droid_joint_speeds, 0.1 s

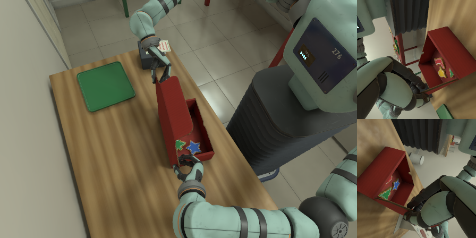R joints 82 58 -92 70 -40 80 -12, 541 -157 175, 42 67 -61, -87 48 -7, 6, tips 13 28 105, 17 46 106, 3 48 106. L joints 56 40 -30 64 149 -111 -112, 551 152 175, 40 -68 -61, 89 46 7, 9, tips 13 -26 104, 18 -47 106, 3 -48 106. Torso joints 302. Base. Camera 628 312 759, -17 -45 -87, -96 28 5

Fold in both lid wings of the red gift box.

[-0.02, 0.03, 0.01, 0.09, 0.01, -0.08, 0.04, 1.00, 0.000, -0.025, 0.001, 0.000, 0.000, 0.000, 0.000, 0.024, 0.001, -0.05, 0.04, 0.01, 0.12, 0.00, 0.03, 0.04, 0.97, 0.000, -0.012, 0.000, 0.000, 0.000, 0.000, 0.000, 0.000, 0.000, 0.000, 0.000, 0.000, 0.00]
